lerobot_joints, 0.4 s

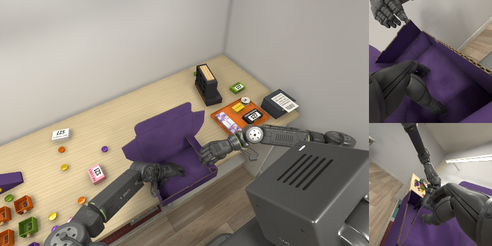R joints 23 63 -41 128 110 -34 -52, 380 -83 131, 13 56 -82, 18 80 57, 27, tips 12 19 105, 18 59 106, 3 58 105, -10 60 102, -23 61 92. L joints 77 39 -102 101 -79 39 137, 441 42 13, 1 -3 -100, 5 100 -3, 81, tips 13 9 103, 18 -89 104, 3 -90 105, -11 -90 102, -23 -88 86. Torso joints 739. Base. Camera 102 183 865, 53 -32 -79, -54 -84 -2
{"right_j1.pos": 23.4, "right_j2.pos": 62.7, "right_j3.pos": -41.0, "right_j4.pos": 127.5, "right_j5.pos": 109.9, "right_j6.pos": -33.7, "right_j7.pos": -51.8, "right_grip.pos": 34, "right_thumb_x.pos": 12.0, "right_thumb_y.pos": 18.6, "right_thumb_z.pos": 104.8, "right_index_x.pos": 17.7, "right_index_y.pos": 58.7, "right_index_z.pos": 105.7, "right_middle_x.pos": 3.2, "right_middle_y.pos": 58.4, "right_middle_z.pos": 105.0, "right_ring_x.pos": -10.1, "right_ring_y.pos": 59.6, "right_ring_z.pos": 101.7, "right_little_x.pos": -23.1, "right_little_y.pos": 61.0, "right_little_z.pos": 91.9, "left_j1.pos": 76.7, "left_j2.pos": 38.8, "left_j3.pos": -102.4, "left_j4.pos": 100.9, "left_j5.pos": -78.6, "left_j6.pos": 39.5, "left_j7.pos": 136.7, "left_grip.pos": 100, "left_thumb_x.pos": 12.9, "left_thumb_y.pos": 9.4, "left_thumb_z.pos": 102.9, "left_index_x.pos": 17.9, "left_index_y.pos": -89.3, "left_index_z.pos": 104.2, "left_middle_x.pos": 3.5, "left_middle_y.pos": -89.6, "left_middle_z.pos": 105.2, "left_ring_x.pos": -10.5, "left_ring_y.pos": -89.9, "left_ring_z.pos": 102.5, "left_little_x.pos": -23.3, "left_little_y.pos": -87.8, "left_little_z.pos": 85.7, "t1.pos": 738.7, "forward.pos": 0.0, "left.pos": 0.0, "turn_left.pos": 0.0}

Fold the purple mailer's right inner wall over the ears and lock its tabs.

{"right_j1.pos": 20.8, "right_j2.pos": 65.1, "right_j3.pos": -37.3, "right_j4.pos": 126.8, "right_j5.pos": 115.8, "right_j6.pos": -35.2, "right_j7.pos": -56.6, "right_grip.pos": 28, "right_thumb_x.pos": 14.0, "right_thumb_y.pos": 23.6, "right_thumb_z.pos": 103.8, "right_index_x.pos": 17.6, "right_index_y.pos": 58.7, "right_index_z.pos": 105.9, "right_middle_x.pos": 3.2, "right_middle_y.pos": 58.5, "right_middle_z.pos": 105.0, "right_ring_x.pos": -10.1, "right_ring_y.pos": 59.5, "right_ring_z.pos": 101.7, "right_little_x.pos": -23.1, "right_little_y.pos": 60.8, "right_little_z.pos": 91.9, "left_j1.pos": 76.7, "left_j2.pos": 36.8, "left_j3.pos": -104.1, "left_j4.pos": 99.1, "left_j5.pos": -80.3, "left_j6.pos": 40.4, "left_j7.pos": 138.5, "left_grip.pos": 100, "left_thumb_x.pos": 13.0, "left_thumb_y.pos": 5.8, "left_thumb_z.pos": 103.2, "left_index_x.pos": 17.8, "left_index_y.pos": -89.3, "left_index_z.pos": 104.5, "left_middle_x.pos": 2.5, "left_middle_y.pos": -91.7, "left_middle_z.pos": 106.2, "left_ring_x.pos": -10.5, "left_ring_y.pos": -89.8, "left_ring_z.pos": 102.5, "left_little_x.pos": -23.3, "left_little_y.pos": -88.2, "left_little_z.pos": 86.1, "t1.pos": 737.5, "forward.pos": -0.1, "left.pos": 0.0, "turn_left.pos": 0.0}
